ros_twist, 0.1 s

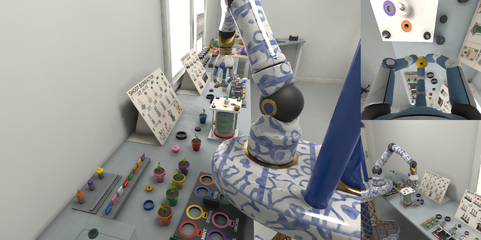R 338 -401 241, 0 0 -100, 94 -35 0, 21, tips 0 -17 146, 17 10 145, -16 10 146. Base. Camera 60 607 602, 40 -78 -48, -89 -45 -2

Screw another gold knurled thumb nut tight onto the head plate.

twist: {linear: {x: 0.006, y: 0.032, z: 0.014}, angular: {x: 0.00, y: 0.00, z: 1.48}}
gripper: {position: 0.006}
thumb: {thumb_x: 0.000, thumb_y: 0.000, thumb_z: 0.000}
index: {index_x: 0.000, index_y: 0.000, index_z: 0.000}
middle: {middle_x: 0.000, middle_y: 0.000, middle_z: 0.000}
cmd_vel: {linear: {x: 0.000, y: 0.000}, angular: {z: 0.00}}
